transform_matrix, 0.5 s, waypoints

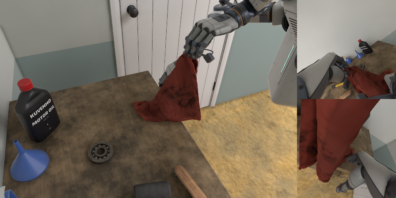R 422 32 68, -12 5 -99, 89 46 -9, 90, tips 15 -6 124, 21 99 125, 4 99 125, -13 100 121, -27 96 106. L 378 111 290, 34 33 -88, -69 -54 -47, 3, tips 15 -47 122, 21 -65 125, 4 -65 124, -13 -63 121, -28 -64 109. Camera 346 736 661, 20 -71 -67, -96 -27 0
right matrix: -0.447 0.886 -0.123 0.422 0.889 0.455 0.047 0.032 0.098 -0.088 -0.991 0.068; gripper: 0.090; thumb: 0.015 -0.006 0.124; index: 0.021 0.099 0.125; middle: 0.004 0.099 0.125; ring: -0.013 0.100 0.121; little: -0.027 0.096 0.106
left matrix: 0.633 -0.694 0.343 0.378 -0.773 -0.544 0.326 0.111 -0.039 -0.472 -0.881 0.290; gripper: 0.003; thumb: 0.015 -0.047 0.122; index: 0.021 -0.065 0.125; middle: 0.004 -0.065 0.124; ring: -0.013 -0.063 0.121; little: -0.028 -0.064 0.109

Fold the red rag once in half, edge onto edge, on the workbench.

right matrix: -0.447 0.886 -0.124 0.415 0.889 0.455 0.050 0.043 0.100 -0.088 -0.991 0.047; index: 0.021 0.100 0.125; ring: -0.012 0.100 0.121; little: -0.028 0.099 0.104
left matrix: 0.633 -0.694 0.343 0.378 -0.773 -0.545 0.325 0.111 -0.039 -0.471 -0.881 0.291; gripper: 0.000; thumb: 0.018 -0.063 0.114; index: 0.020 -0.055 0.122; middle: 0.004 -0.062 0.123
